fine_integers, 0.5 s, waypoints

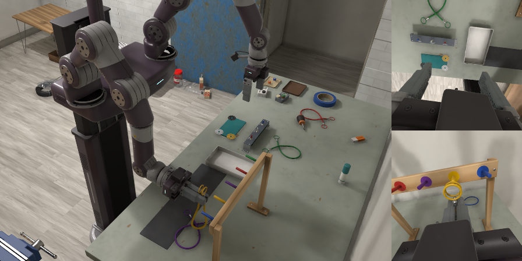R 532 -183 233, 99 7 -12, 7 -100 1, 6. L 416 312 316, 0 0 -100, 0 -100 0, 94. Camera 947 -806 1103, -45 63 -63, 81 59 1
53189,-18313,23271,-23151,-957,-20614,600,41613,31186,31596,31411,3,-29,9400

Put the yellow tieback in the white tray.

52921,-18290,23342,-23114,-959,-20643,0,41674,31186,31576,31416,1,-9,9400
